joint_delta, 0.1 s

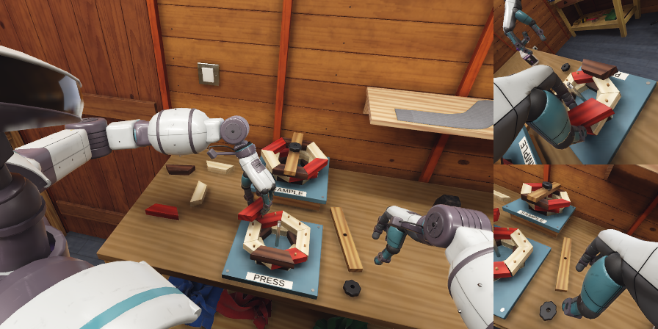R joints 94 72 -93 107 94 -44 11, 645 -314 181, -11 23 -97, 91 42 0, 39, tips 22 17 153, 21 99 154, 8 54 93. L joints 74 42 -70 102 96 -67 -42, 609 49 129, 0 0 -100, 6 100 0, 18, tips 22 -31 153, 23 -84 154, 9 -56 79. Torso joints 558. Base. Camera 3 -376 839, 63 49 -60, 62 -78 1

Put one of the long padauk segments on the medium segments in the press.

R500500500500500500500499t500500500i501501500m501500500 L499499500498501499496485t503476493i503523493m500501501 B500500500
